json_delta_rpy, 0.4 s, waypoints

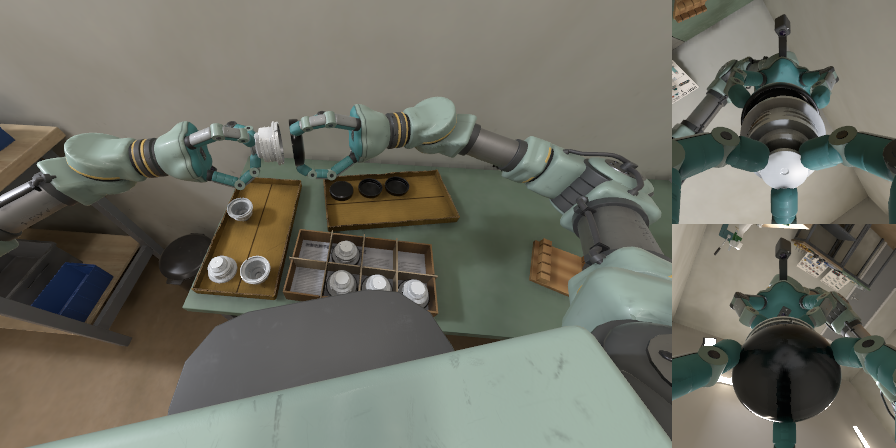R 460 -23 330, 0 100 0, -100 0 0, 68, tips 0 -40 146, 37 22 146, -37 22 146. L 462 48 330, 0 -100 0, 100 0 0, 23, tips 0 20 131, 16 -10 131, -17 -10 131. Base. Camera 99 -13 592, 57 -11 -81, -19 -98 0

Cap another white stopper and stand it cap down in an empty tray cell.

{"right": {"position": {"x": -0.1, "y": 1.8, "z": 0.3}, "rotation": {"roll": 0.0, "pitch": 0.0, "yaw": -0.1}, "grip": 0.37, "thumb": {"thumb_x": 0.0, "thumb_y": 34.9, "thumb_z": -14.0}, "index": {"index_x": -46.1, "index_y": -27.1, "index_z": -27.4}, "middle": {"middle_x": 45.9, "middle_y": -27.0, "middle_z": -27.2}}, "left": {"position": {"x": -0.8, "y": -2.3, "z": -0.2}, "rotation": {"roll": 0.0, "pitch": 0.0, "yaw": 0.1}, "grip": 0.06, "thumb": {"thumb_x": 0.0, "thumb_y": -13.9, "thumb_z": -8.9}, "index": {"index_x": -17.8, "index_y": 11.0, "index_z": -12.9}, "middle": {"middle_x": 18.1, "middle_y": 10.7, "middle_z": -13.9}}, "base": {"forward": 0.0, "left": 0.1, "turn_left": 0.0}}
